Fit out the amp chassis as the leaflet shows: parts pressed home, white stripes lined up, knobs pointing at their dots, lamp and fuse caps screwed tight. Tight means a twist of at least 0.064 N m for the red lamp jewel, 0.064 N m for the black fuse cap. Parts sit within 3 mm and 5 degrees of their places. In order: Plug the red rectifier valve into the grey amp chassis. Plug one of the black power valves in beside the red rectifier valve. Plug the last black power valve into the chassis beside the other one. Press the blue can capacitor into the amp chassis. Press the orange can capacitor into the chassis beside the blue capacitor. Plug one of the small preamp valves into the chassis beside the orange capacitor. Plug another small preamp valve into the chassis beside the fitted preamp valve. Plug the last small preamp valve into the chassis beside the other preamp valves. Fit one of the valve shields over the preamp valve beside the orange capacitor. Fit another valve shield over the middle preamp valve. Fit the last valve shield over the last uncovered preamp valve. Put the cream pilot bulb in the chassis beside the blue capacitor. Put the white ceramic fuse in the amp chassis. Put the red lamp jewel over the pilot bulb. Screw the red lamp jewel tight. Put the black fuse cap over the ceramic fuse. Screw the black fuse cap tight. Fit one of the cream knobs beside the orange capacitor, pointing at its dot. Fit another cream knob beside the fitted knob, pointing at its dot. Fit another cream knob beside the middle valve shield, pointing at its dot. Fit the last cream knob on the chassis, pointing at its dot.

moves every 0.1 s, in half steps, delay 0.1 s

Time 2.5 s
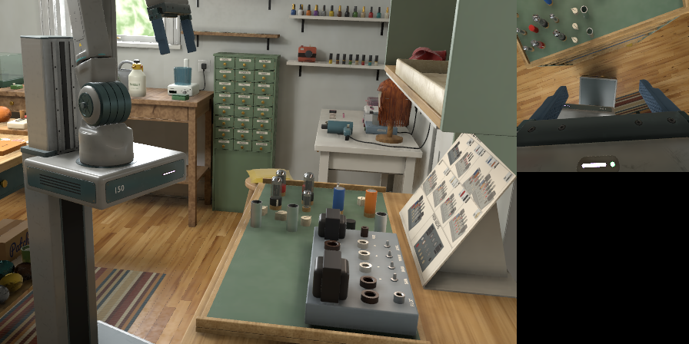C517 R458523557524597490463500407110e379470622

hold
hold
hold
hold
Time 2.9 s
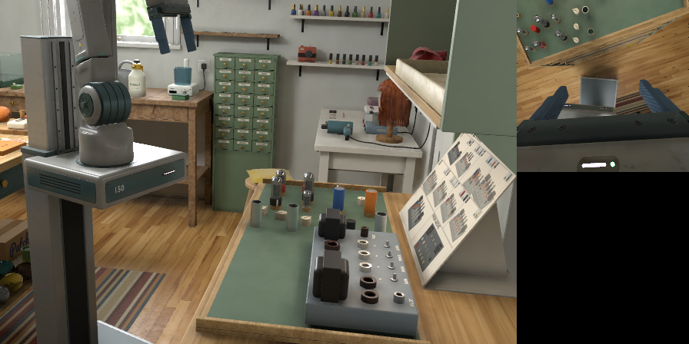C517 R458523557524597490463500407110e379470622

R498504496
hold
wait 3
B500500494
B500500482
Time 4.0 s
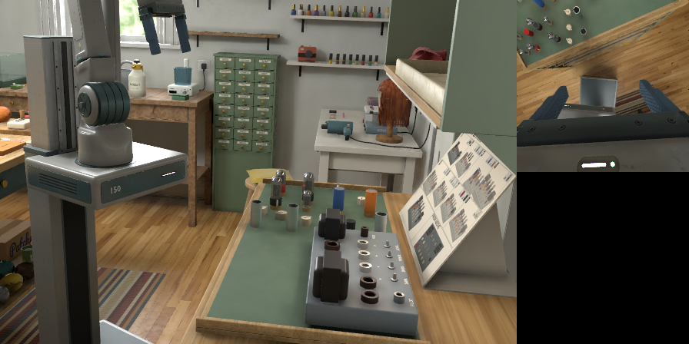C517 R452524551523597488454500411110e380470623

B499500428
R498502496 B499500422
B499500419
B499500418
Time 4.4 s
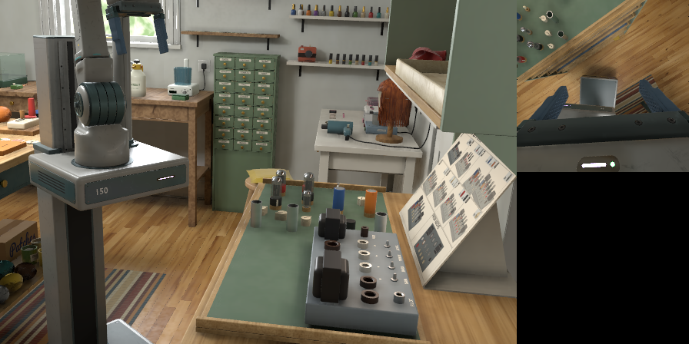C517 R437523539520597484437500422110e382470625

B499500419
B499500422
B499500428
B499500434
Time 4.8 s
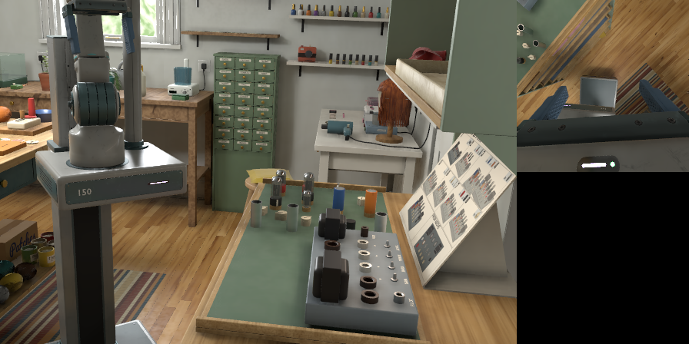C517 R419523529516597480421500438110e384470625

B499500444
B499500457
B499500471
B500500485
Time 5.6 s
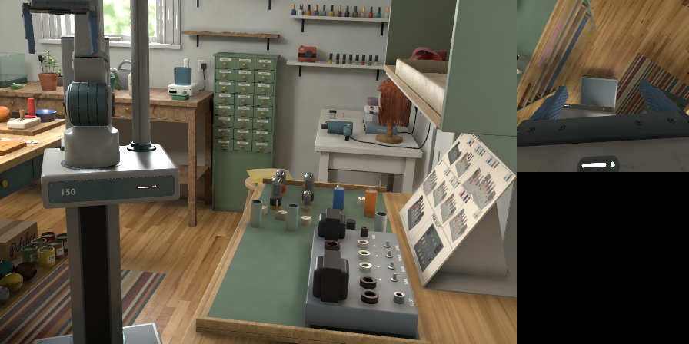C517 R405523525513597477413500451110e385470625

B511501539
R498502500 B513501547
B516501553
B519501560
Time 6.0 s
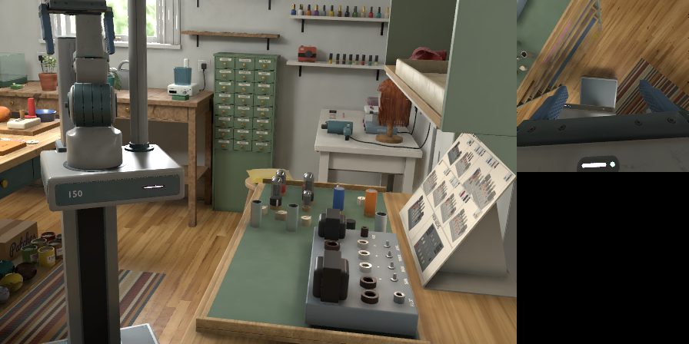C517 R418523524515597479419500441110e386470620

B521501567
R500502498 B522502573
B523502578
B525502581
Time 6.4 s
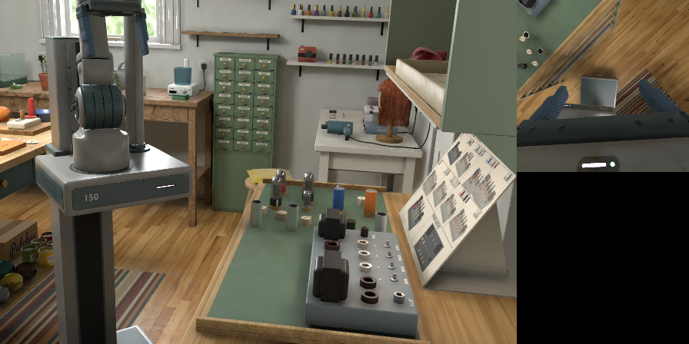C517 R439524524519597482432500427110e389470612

B526502583
B527502586
B526502587
B526502585
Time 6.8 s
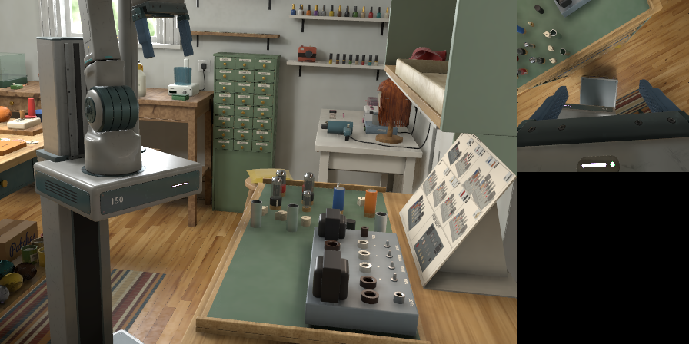C517 R464524530523597487452500412110e395470603

B525502583
B525502581
B524502577
B523502572
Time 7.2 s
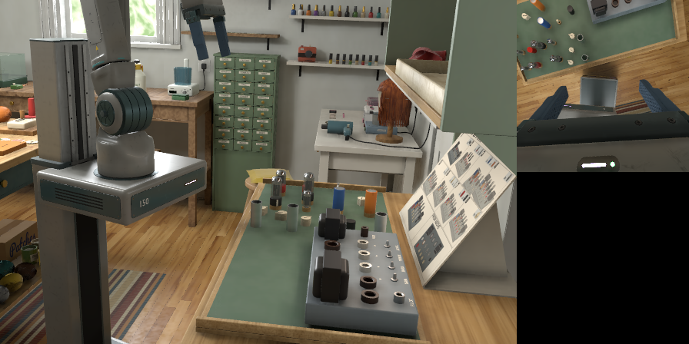C517 R486524540525597494474500403110e402470597

B520502566
B518502560
B516501552
R500500502 B514501544
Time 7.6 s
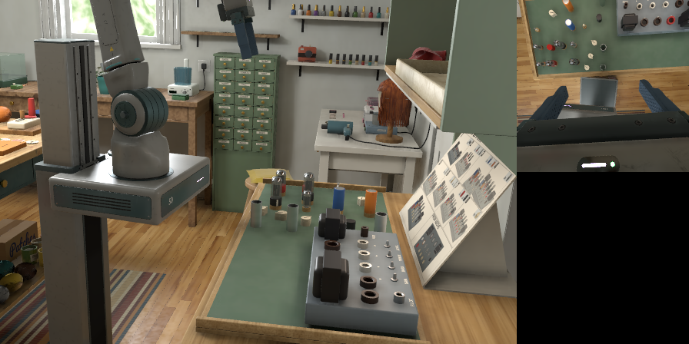C517 R502524554526597498493500400110e408470593

B511501535
B508501527
B505501517
R500498498 B502501508
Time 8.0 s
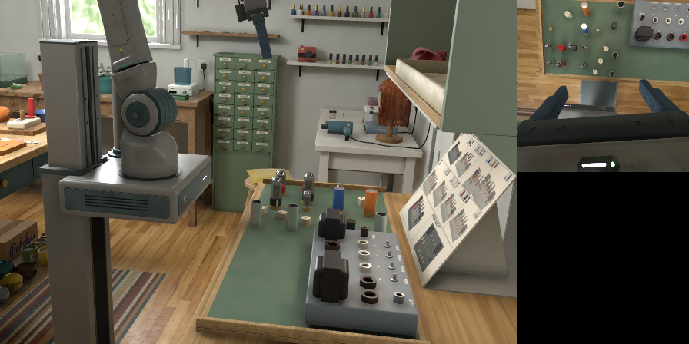C517 R509524561526597500502500400110e411470591

hold
hold
hold
hold
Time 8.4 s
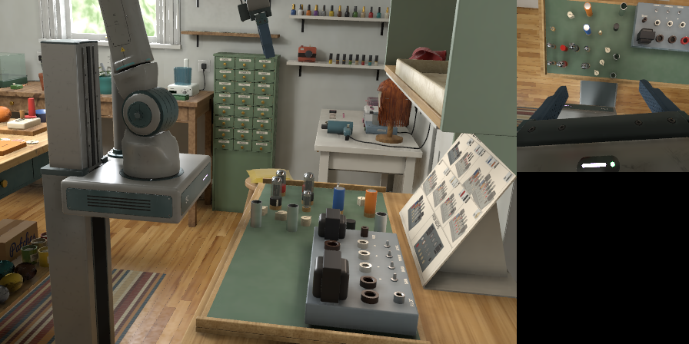C517 R509524561526597501503500400110e411470591

B499500502
B496500511
B492500525
B487499541
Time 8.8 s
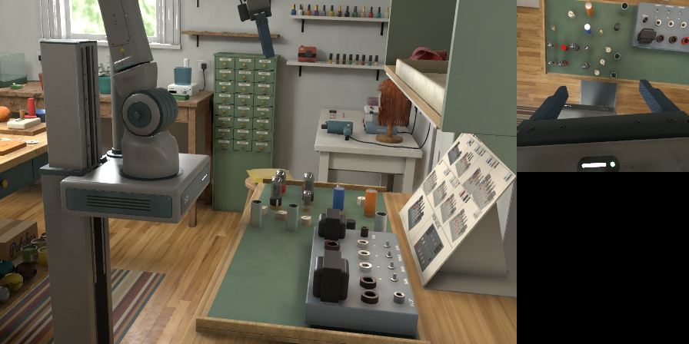C517 R509524564526597501505500400110e410470591

B483499555
R498500502 B480499565
B477498574
R500500502 B474498581
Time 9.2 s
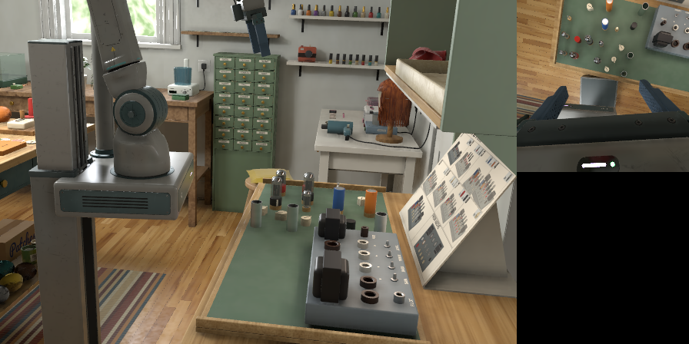C517 R503524579525597505521500402110e401470590

B473498584
B473497584
B474497583
B475498577
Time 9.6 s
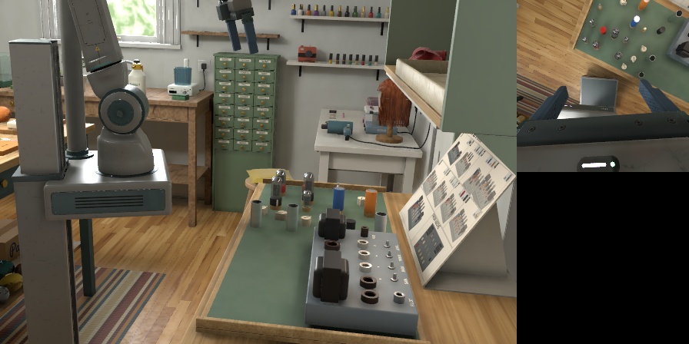C517 R493524598523597511543500410110e390470585

B478498567
B481498558
B485499547
R502502496 B489499532
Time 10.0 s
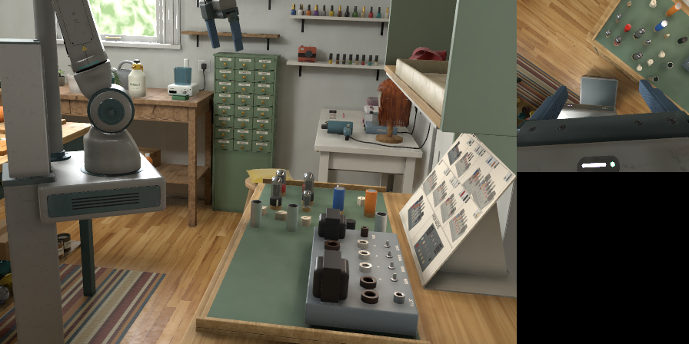C517 R481523610521597515558500418110e381470580

B494499516
B497499502
B495499486
B490499472
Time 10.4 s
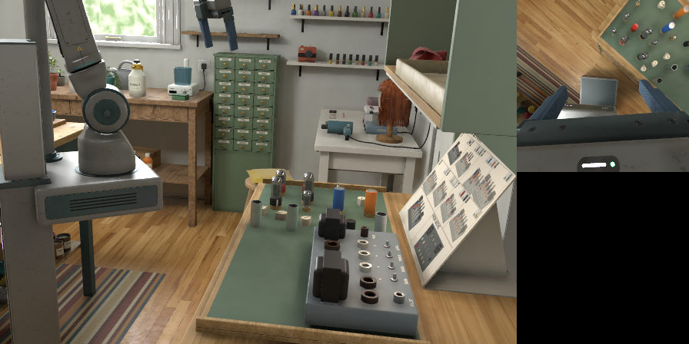C517 R479523611521597515559500420110e380470579

R494500500 B484500458
B479500446
R496500488 B475501435
B471501427
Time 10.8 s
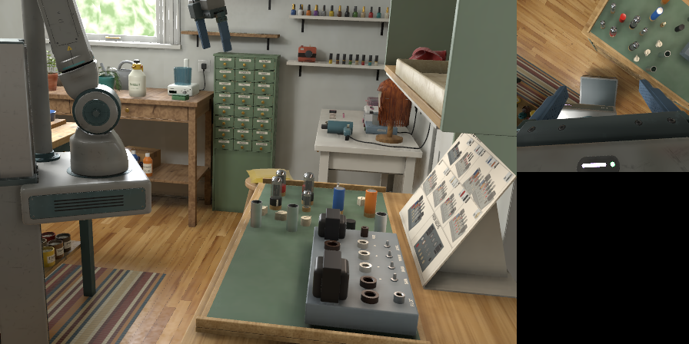C517 R475523595523597512548500412110e372470577

B469502421
B468502418
B468502417
B468502419
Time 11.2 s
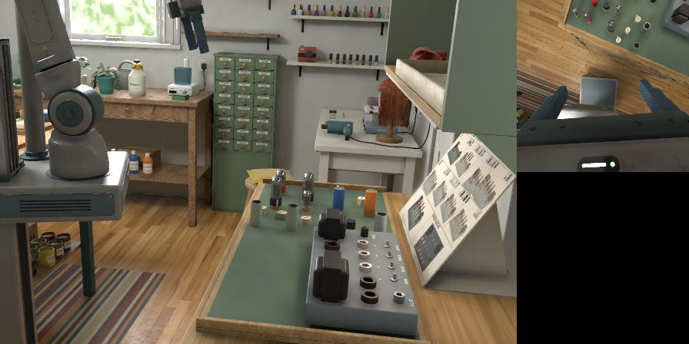C517 R464523573525597507528500404110e359470577

R496500498 B470502424
B474502431
B478501441
B482501454
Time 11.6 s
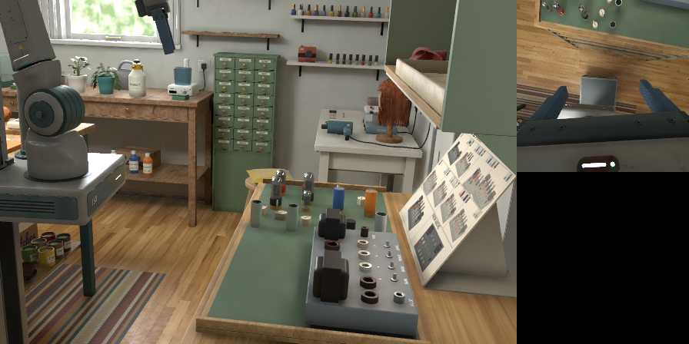C517 R451523554526597502508500400110e349470579

R498502502 B487500468
B493500482
B499500492
B504500489
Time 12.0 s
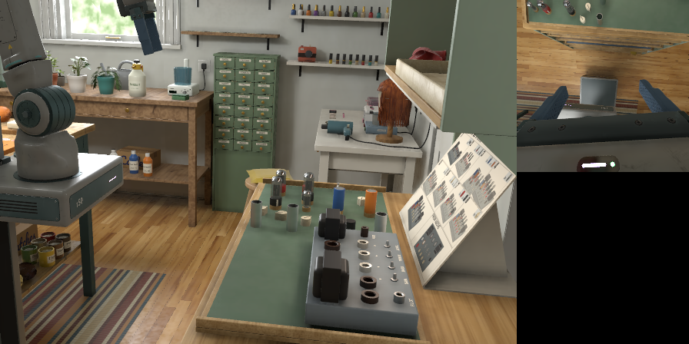C517 R446523549526597500502500400110e346470580

B510500477
B515500461
B520499449
B523499438
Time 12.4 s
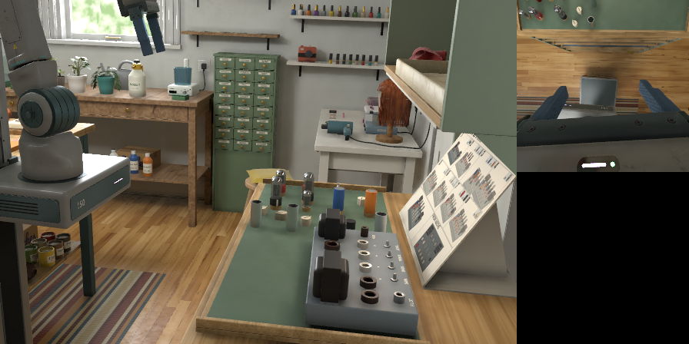C517 R448523540526597498492500400110e352470580

B527498430
B529498425
R498502498 B530498422
B530498423
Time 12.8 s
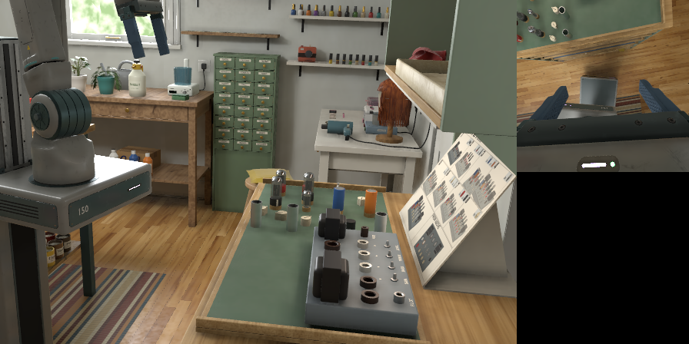C517 R450523518525597492471500404110e364470579

B529498423
B528498427
B525498434
B522499444
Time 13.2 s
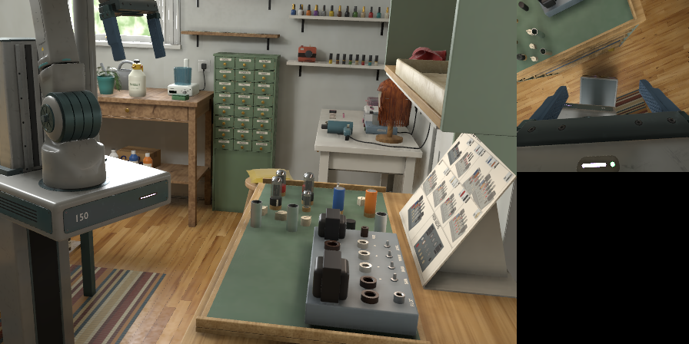C517 R447523499522597487452499413110e377470573

B517499455
R494502494 B513499467
B507499480
R498498512 B503499495
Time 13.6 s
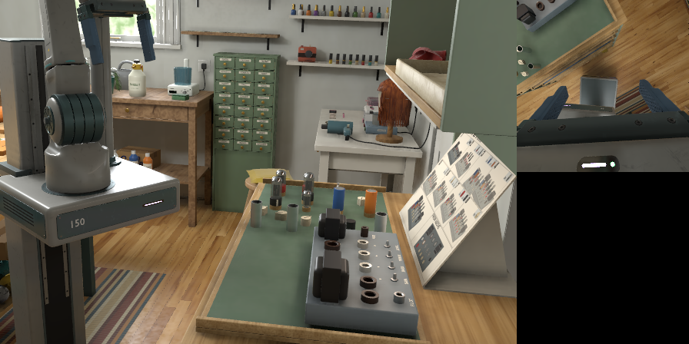C517 R444524486521597486443500418110e382470570

B504500510
R498498512 B509500524
B514500539
B519500552
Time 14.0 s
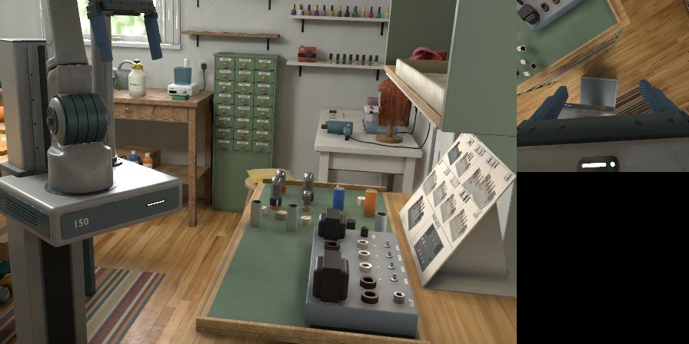C517 R451523491522597486447499415110e384470568

R494506482 B524501564
B528501574
R502500506 B530502581
B531502584
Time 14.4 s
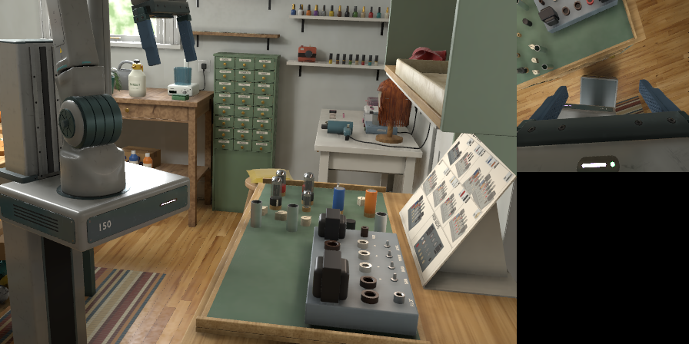C517 R471524495524597491464500407110e392470560

B530502585
B529502581
B528502576
B525502568
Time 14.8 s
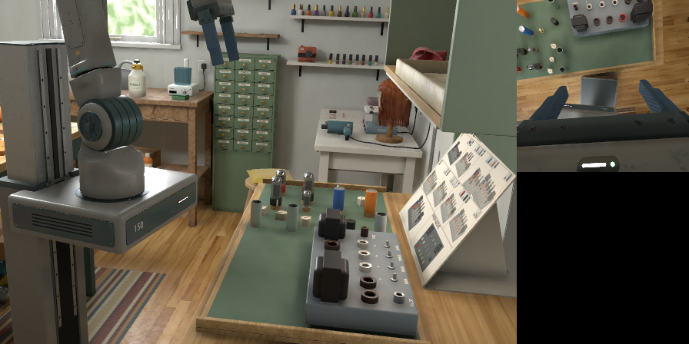C517 R493524508525597496485500401110e401470553

B521502556
B516501543
R498500500 B510501527
B505501512
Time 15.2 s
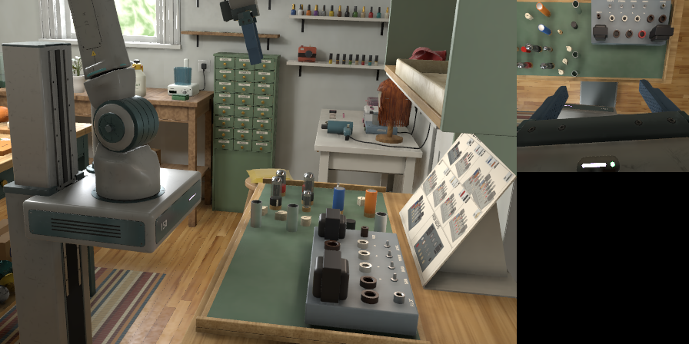C517 R504524517526597499498500400110e407470550

R496500498
R498500498
hold
hold
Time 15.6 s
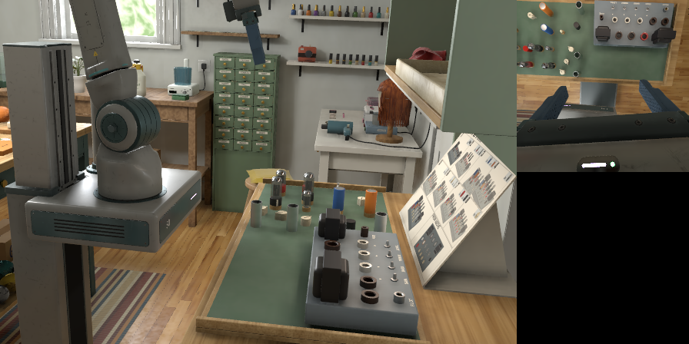C517 R504524517526597500499500400110e407470550

hold
hold
R505518524500492500500 B500500500
R509538548500484500500
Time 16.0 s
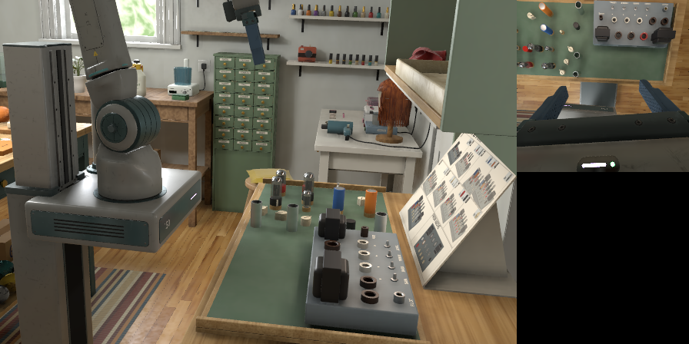C517 R504525518526597500500500400110e407470550

R514558574500476500500
R516566586500470500500
R518572594500468500500
R518574594500468500460
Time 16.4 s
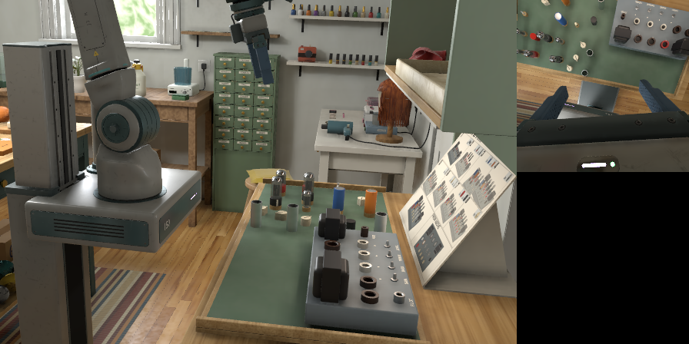C517 R508538535525597505520500402110e407470549

R518574596500468500460
R516574594502468500460
R516572594502468500473
R518572594502468500500
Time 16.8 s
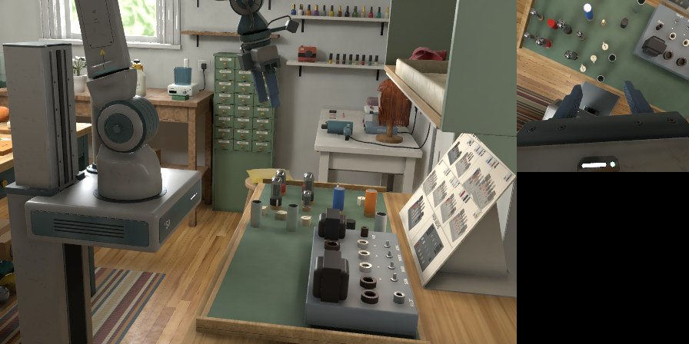C517 R511553554523597510542500409046e414468546

R518572596500468498500
R518574596500468498500
R516574596502468500500
R518574594502468500500
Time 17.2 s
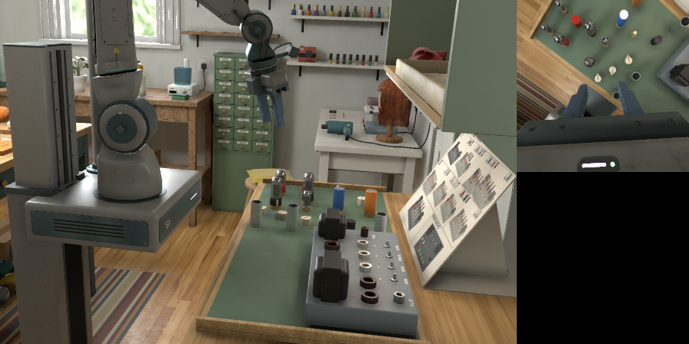C517 R515568574520597515561500421046e430466545

R518574594502468500500
R518572594500468500500
R518572594500468500500
R518572596502468500500
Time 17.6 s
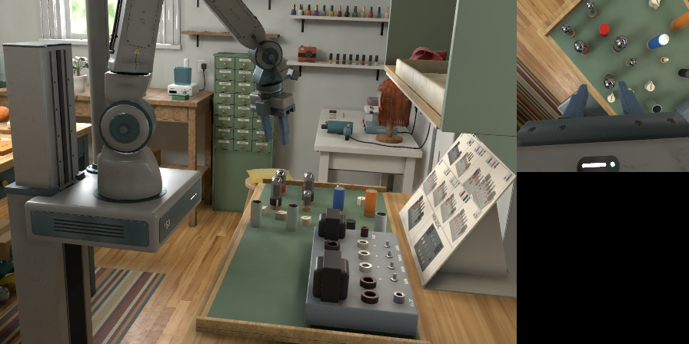C517 R518584593516597519578500437046e451469548

R518574596502468498500
R516572592502468498500
R514562574502474500500
R511550552500482500500
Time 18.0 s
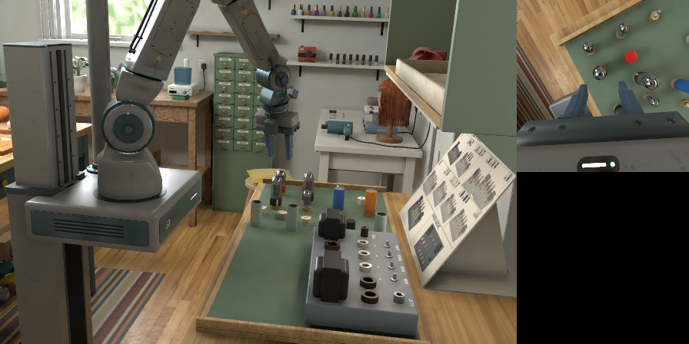C517 R521598611511597523589500455046e472476556

R507528526
hold
hold
hold
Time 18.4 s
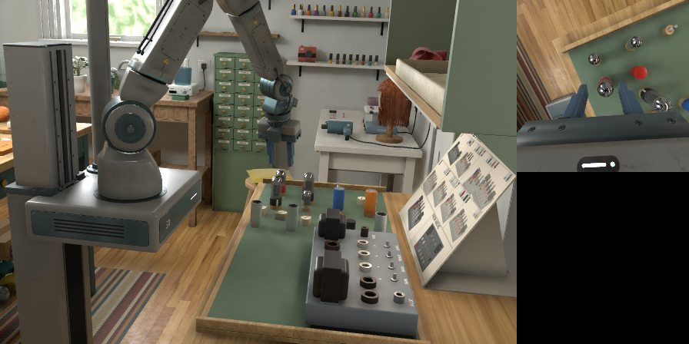C517 R522602614511597523591500458046e475478559

hold
hold
R502498500
R502498502
hold
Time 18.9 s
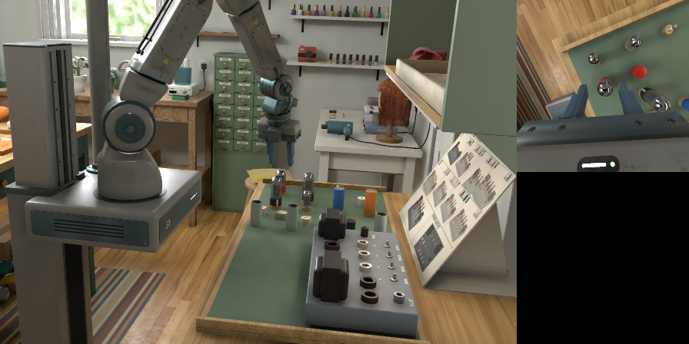C517 R522602614511597523591500458046e475478559

hold
hold
R500524492
R500548488
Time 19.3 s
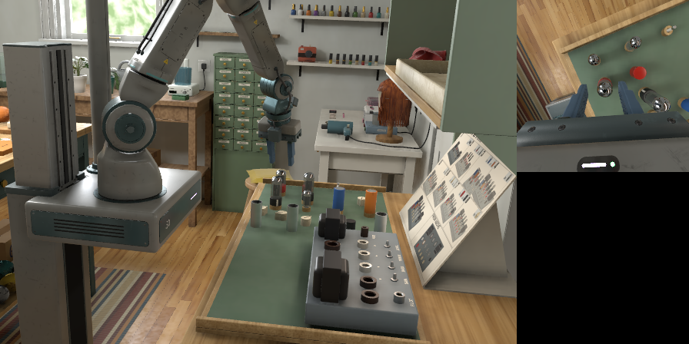C517 R522603614511597523591500458046e476479559

R500562490
R500558496
R498542498
R500522500
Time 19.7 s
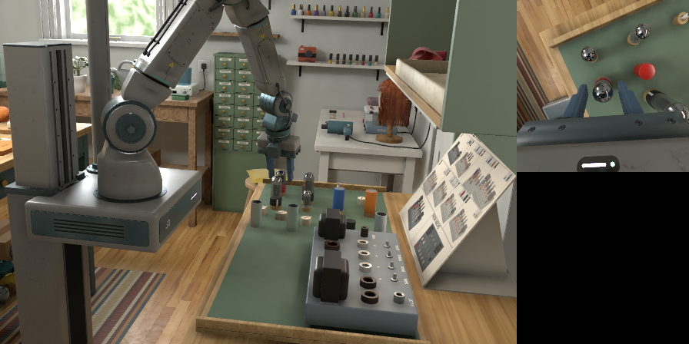C517 R522615613511597523591500458046e483484563

R500508500
hold
hold
R500498500500498500460
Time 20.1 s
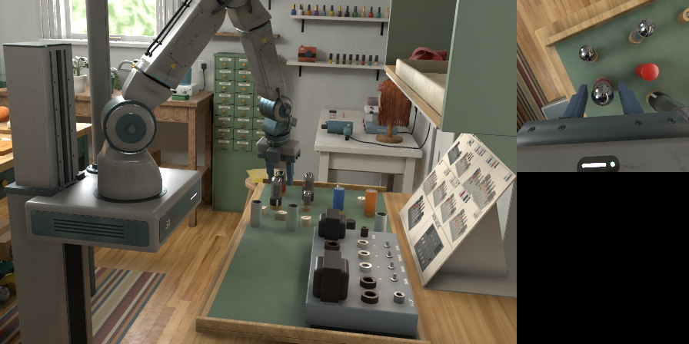C517 R522616613511597523591500458046e484485563

R500498500500498500460
R500500500502500500463
hold
hold
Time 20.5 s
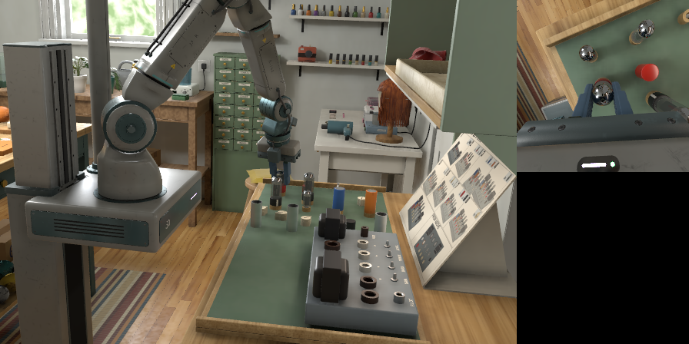C517 R522616613511597524591500459027e484485563

hold
hold
R500466498500516500500
R502432492500534500500
R505402472500558500500
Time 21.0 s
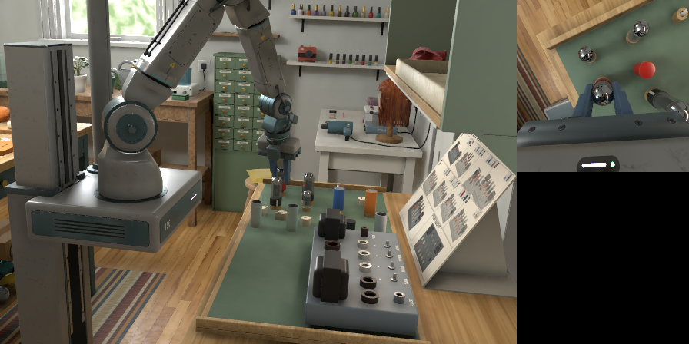C517 R523609612513596523586500449027e478481562

R509396446500578500500
R516408418500588500500
R518432394500590500500
R521460375500590502500
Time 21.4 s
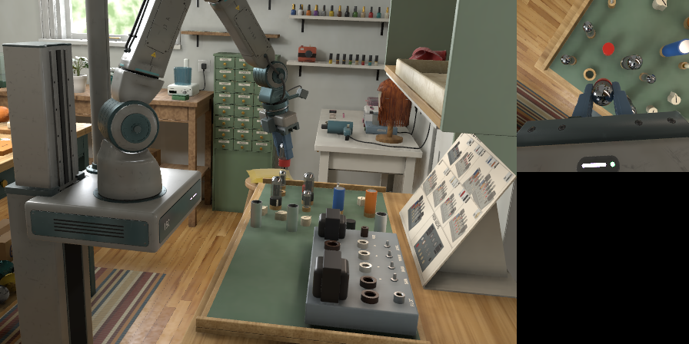C517 R525591597524596512543500410027e458471558

R519480368500590502500
R519494364498590500500
R519502362498590500500
R519504364500590500500
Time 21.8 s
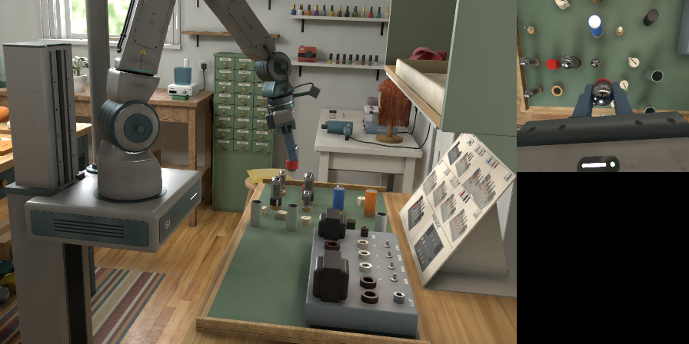C517 R529588569526597495480500402027e453469554

R517504364500590502500
R515504364498590502500
R515504364498590500500
R515504366498590500500
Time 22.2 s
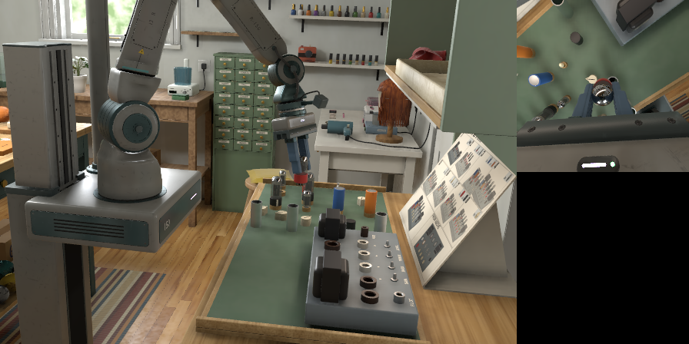C517 R532589542517597481425500433027e458471553

R513504366500590500500
R513504368500588500500
R513504368498588500500
R513504370498588500500
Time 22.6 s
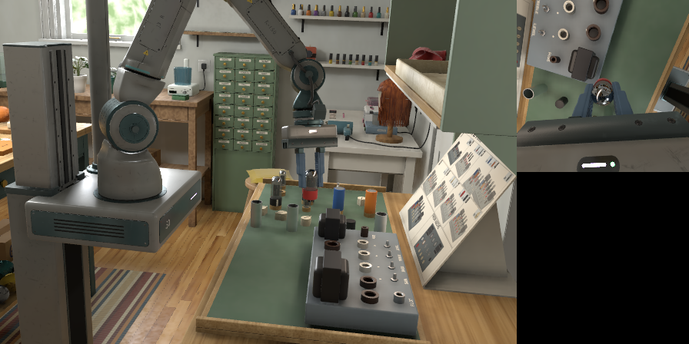C517 R534589515502597475400500491027e470475553

R513504372500590500500
R513504372500590500500
R511506372500588500500
R513516376500588500500
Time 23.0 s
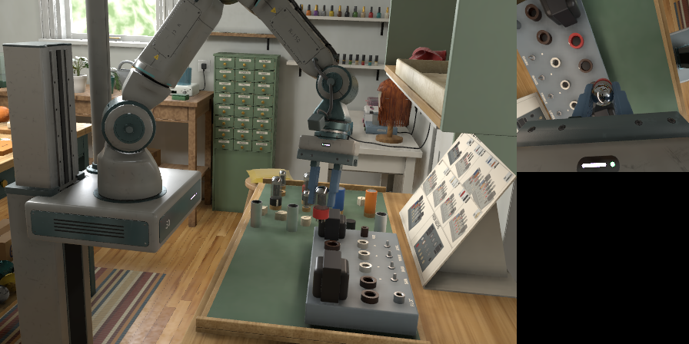C517 R537590488486597478415500553027e488485548

R511526384500586500500
R510540410498570500500
R507546444498550498500
R501532476498526498500
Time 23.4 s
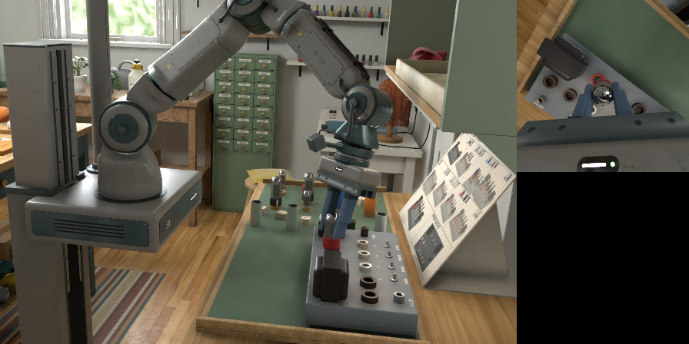C517 R539598469477596488452500588027e503499537

R500512494500510498500
R500500500
hold
R500502500
R498508500
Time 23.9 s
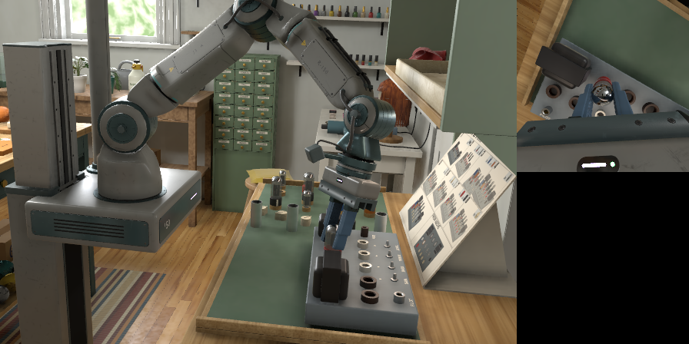C517 R539599468477597489456500590027e504500536

R498516502
R500520502
R500522500
R500522500
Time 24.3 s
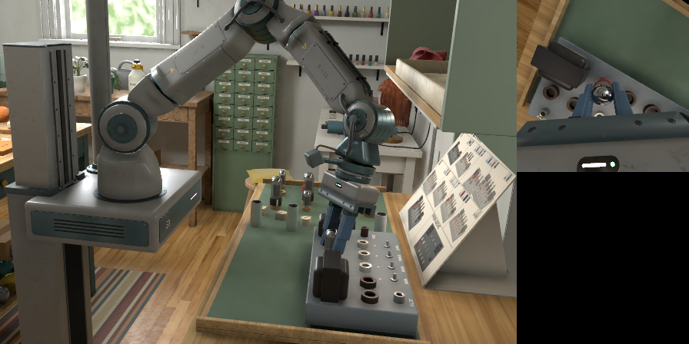C517 R539603469477597488456501590027e505501536

R498524500
R498530500
R498536500
R498530502
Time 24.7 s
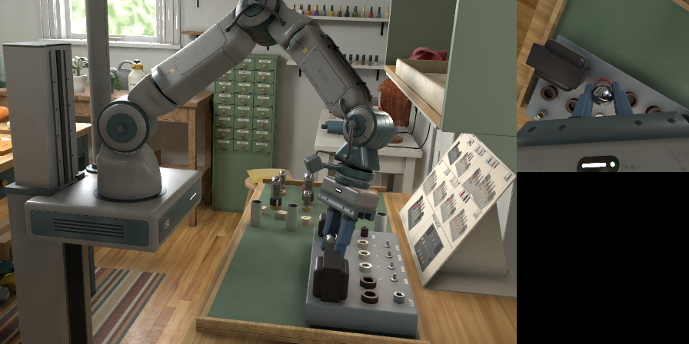C517 R539605469477597488456501590027e506502535

hold
hold
R498518502
R498508502
